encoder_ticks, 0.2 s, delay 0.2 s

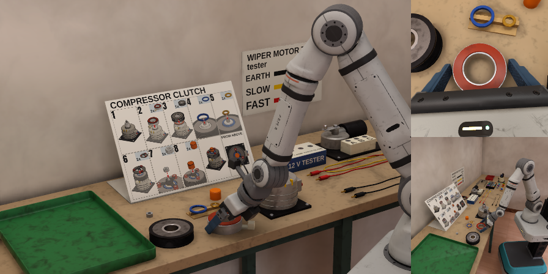R joints -17 25 137 -142 26 -16, 540 86 17, 65 -8 -76, -12 -99 0, 103. Torso joints 412. Base. Camera -374 1388 781, 57 -76 -32, -81 -59 -3
1852,2334,3612,432,2342,1862,103,412,0,0,2048

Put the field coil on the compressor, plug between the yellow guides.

1852,2333,3612,434,2341,1860,78,412,0,0,2048
